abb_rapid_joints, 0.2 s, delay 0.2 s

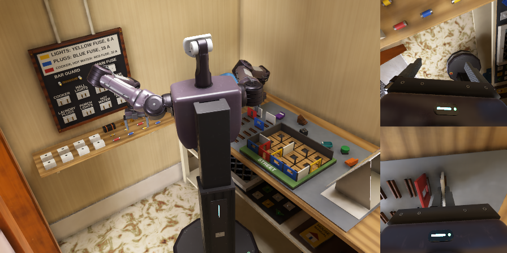R joints 89 5 127 49 59 22 4, 581 -437 53, 0 -1 -100, 42 -91 1, 7. L joints -45 128 21 109 -53 15 136, 443 351 151, 0 0 -100, 0 -100 0, 110. Torso joints 752. Base. Camera -1181 199 1189, 83 -8 -56, -15 -99 -8
T_ROB_R: MoveAbsJ [89.4,5.2,126.8,49.4,59.5,22.3,3.9], vmax, fine, tool0;
T_ROB_R: g_MoveTo 7.2;
T_ROB_L: MoveAbsJ [-45.3,128.3,21.0,108.7,-52.9,15.2,135.9], vmax, fine, tool0;
T_ROB_L: g_MoveTo 110.0;
Set_torso [751.6];
Set_base [0.0,0.0,0.0];

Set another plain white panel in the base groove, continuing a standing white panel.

T_ROB_R: MoveAbsJ [90.4,4.7,126.4,51.1,60.0,21.7,3.7], vmax, fine, tool0;
T_ROB_R: g_MoveTo 0.0;
T_ROB_L: MoveAbsJ [-45.2,128.2,21.0,108.7,-52.9,15.2,135.8], vmax, fine, tool0;
Set_base [0.0,0.1,0.0];
